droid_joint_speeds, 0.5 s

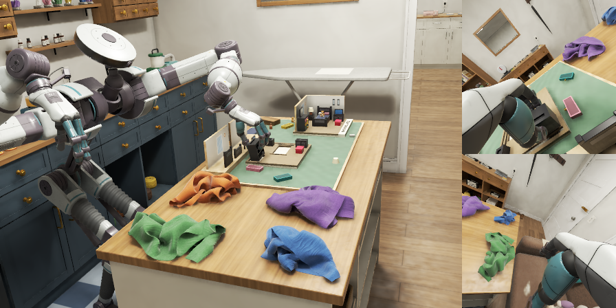R joints 133 99 -60 116 -97 92 -145, 523 -605 300, 1 1 -100, 93 -36 1, 119, tips 21 -14 152, 30 130 154, 6 130 155. L joints 148 46 -112 125 51 -76 88, 730 129 83, 16 9 -98, -99 -4 -16, 31, tips 21 -33 153, 33 -85 154, 9 -84 154. Torso joints 277. Base. Camera 1431 -1428 670, -43 83 -34, 90 44 -7

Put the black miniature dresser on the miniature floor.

[0.00, 0.00, 0.00, 0.00, 0.00, 0.01, 0.00, 0.00, 0.000, 0.000, 0.000, 0.000, 0.000, 0.000, 0.000, 0.000, 0.000, -0.02, 0.02, 0.04, -0.13, 0.27, 0.12, -0.13, 0.87, 0.000, 0.000, 0.000, 0.000, 0.000, 0.000, 0.000, 0.000, 0.000, -0.002, 0.000, 0.000, 0.000]
